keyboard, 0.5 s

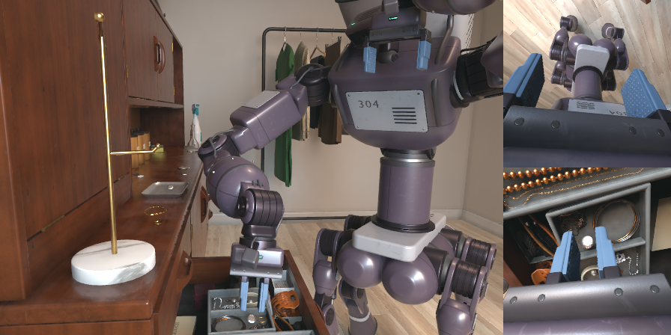R 3 349 598, -9 96 -26, -99 -10 -3, 22. L 295 -94 746, 0 100 0, -76 0 64, 94. Camera 449, 0 16 99, 100 -1 0

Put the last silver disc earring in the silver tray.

R> a2 s1 k4 q5 l1
